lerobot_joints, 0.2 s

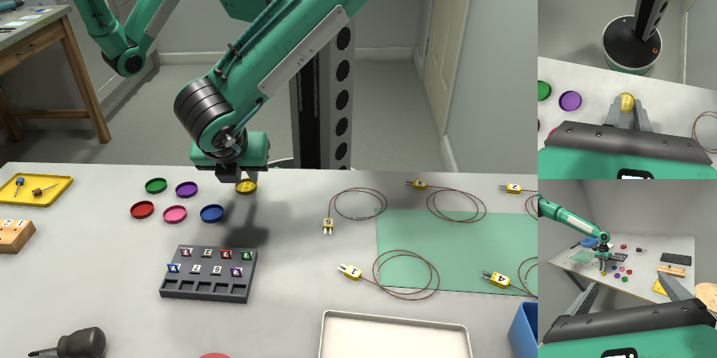R joints 41 14 -13 125 -112 89 -8, 533 -47 308, 35 86 -37, 93 -37 2, 110. L joints -63 129 31 95 139 -70 51, 494 360 37, -43 -33 -84, -61 79 0, 23. Torso joints 573. Camera 842 835 459, -52 -61 -60, -72 69 -8
{"right_j1.pos": 41.3, "right_j2.pos": 13.8, "right_j3.pos": -12.8, "right_j4.pos": 125.3, "right_j5.pos": -111.7, "right_j6.pos": 88.7, "right_j7.pos": -8.4, "right_grip.pos": 100, "left_j1.pos": -63.1, "left_j2.pos": 129.1, "left_j3.pos": 30.9, "left_j4.pos": 94.7, "left_j5.pos": 138.7, "left_j6.pos": -69.9, "left_j7.pos": 51.2, "left_grip.pos": 20, "t1.pos": 573.0}

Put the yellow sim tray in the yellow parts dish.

{"right_j1.pos": 41.3, "right_j2.pos": 13.8, "right_j3.pos": -12.8, "right_j4.pos": 125.3, "right_j5.pos": -111.7, "right_j6.pos": 88.7, "right_j7.pos": -8.4, "right_grip.pos": 100, "left_j1.pos": -60.2, "left_j2.pos": 128.5, "left_j3.pos": 30.9, "left_j4.pos": 95.0, "left_j5.pos": 139.2, "left_j6.pos": -72.6, "left_j7.pos": 51.9, "left_grip.pos": 54, "t1.pos": 573.1}
